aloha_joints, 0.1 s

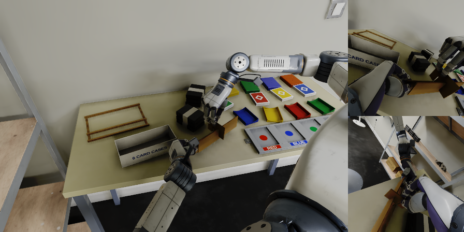R joints 75 55 -77 105 114 -63 -50, 481 -147 110, -1 10 -100, -2 99 10, 0, tips 15 39 124, 22 52 125, 4 51 125, -10 43 56, -22 42 51. L joints 36 37 -67 117 9 -38 111, 486 -46 42, 6 -85 -52, -100 -6 -2, 0, tips 15 -39 124, 23 -52 125, 7 -53 125, -10 -42 56, -22 -42 51. Torso joints 684. Base. Camera 69 378 671, 60 -49 -63, -65 -76 -3
[0.626, 0.645, -1.170, 2.047, 0.161, -0.660, 1.936, 0.00, 0.015, -0.039, 0.124, 0.023, -0.052, 0.125, 0.007, -0.053, 0.125, -0.010, -0.042, 0.056, -0.022, -0.042, 0.051, 1.303, 0.967, -1.343, 1.826, 1.983, -1.099, -0.876, 0.00, 0.015, 0.039, 0.124, 0.022, 0.052, 0.125, 0.004, 0.051, 0.125, -0.010, 0.043, 0.056, -0.022, 0.042, 0.051, 0.684, 0.000, 0.000, 0.000]

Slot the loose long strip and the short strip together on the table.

[0.626, 0.645, -1.170, 2.046, 0.161, -0.660, 1.936, 0.00, 0.016, -0.054, 0.118, 0.022, -0.044, 0.123, 0.006, -0.046, 0.121, -0.010, -0.042, 0.056, -0.021, -0.041, 0.052, 1.295, 0.967, -1.345, 1.826, 1.979, -1.093, -0.880, 0.00, 0.015, 0.061, 0.115, 0.020, 0.040, 0.120, 0.005, 0.041, 0.119, -0.011, 0.042, 0.056, -0.022, 0.042, 0.051, 0.684, 0.000, 0.000, 0.000]
